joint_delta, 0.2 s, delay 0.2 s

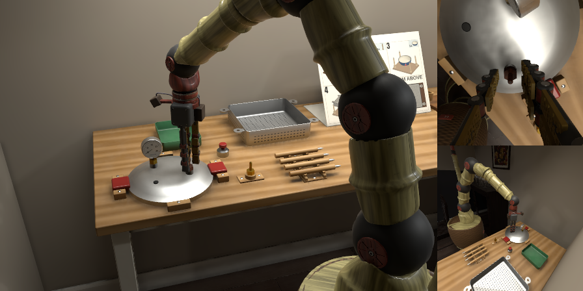R joints 28 17 13 95 0 54 145, 545 -267 77, 1 0 -100, 13 -99 0, 35. Torso joints 47. Base. Camera 87 630 664, 34 -81 -48, -93 -37 -2

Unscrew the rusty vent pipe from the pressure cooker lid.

R500504503501500495502494 B500500500
